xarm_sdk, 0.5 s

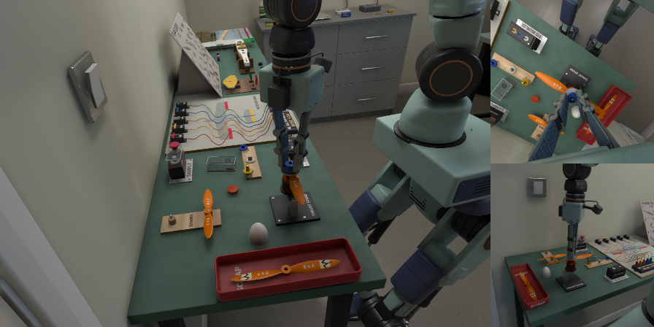R 386 47 138, 0 0 -100, -65 76 0, 20. Camera 567 540 494, -15 -81 -57, -97 23 -8
arm.set_servo_cartesian([385.8, 47.0, 137.8, -180.0, 0.1, -139.4])
arm.set_gripper_position(122)

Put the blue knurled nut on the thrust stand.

arm.set_servo_cartesian([386.9, 46.8, 136.8, -180.4, -0.4, -145.1])
arm.set_gripper_position(185)
